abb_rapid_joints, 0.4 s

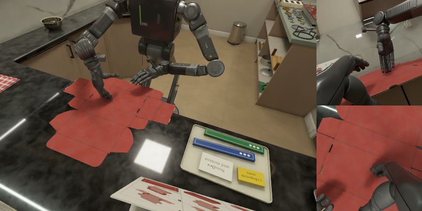R joints 61 17 -49 78 66 -100 61, 485 -30 58, -62 37 -69, 75 0 -67, 96, tips 15 -12 123, 21 106 124, 4 106 125, -10 104 122, -28 104 102. L joints 31 43 -89 124 -68 -67 113, 378 43 24, 74 -41 -54, -59 0 -81, 96, tips 15 12 123, 21 -106 124, 4 -106 125, -13 -107 122, -28 -104 102. Torso joints 291. Base. Camera 1055 417 621, -67 -23 -71, -37 93 4
T_ROB_R: MoveAbsJ [61.3,16.6,-48.5,77.7,66.4,-99.6,60.6], vmax, fine, tool0;
T_ROB_R: g_MoveTo 96.0;
T_ROB_R: Set_thumb [15.0,-12.3,123.0];
T_ROB_R: Set_index [21.1,106.0,124.1];
T_ROB_R: Set_middle [4.3,106.5,125.1];
T_ROB_R: Set_ring [-9.8,104.0,122.3];
T_ROB_R: Set_little [-28.1,104.4,102.2];
T_ROB_L: MoveAbsJ [30.9,42.7,-89.4,124.0,-67.7,-67.2,113.3], vmax, fine, tool0;
T_ROB_L: g_MoveTo 96.0;
T_ROB_L: Set_thumb [15.1,12.3,123.0];
T_ROB_L: Set_index [21.1,-106.0,124.1];
T_ROB_L: Set_middle [4.0,-106.3,125.2];
T_ROB_L: Set_ring [-12.5,-106.9,121.6];
T_ROB_L: Set_little [-28.1,-104.4,102.2];
Set_torso [291.3];
Set_base [0.0,0.0,0.0];

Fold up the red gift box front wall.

T_ROB_R: MoveAbsJ [60.8,16.6,-48.5,77.2,66.9,-99.7,60.5], vmax, fine, tool0;
T_ROB_R: Set_thumb [14.9,-12.0,123.1];
T_ROB_R: Set_index [21.1,105.6,124.3];
T_ROB_R: Set_middle [4.3,105.9,124.9];
T_ROB_R: Set_ring [-15.4,110.2,121.1];
T_ROB_L: MoveAbsJ [31.9,41.7,-88.2,121.7,-66.2,-66.1,113.9], vmax, fine, tool0;
T_ROB_L: Set_thumb [15.1,12.0,123.1];
T_ROB_L: Set_index [21.1,-105.7,124.2];
T_ROB_L: Set_middle [4.1,-105.8,125.1];
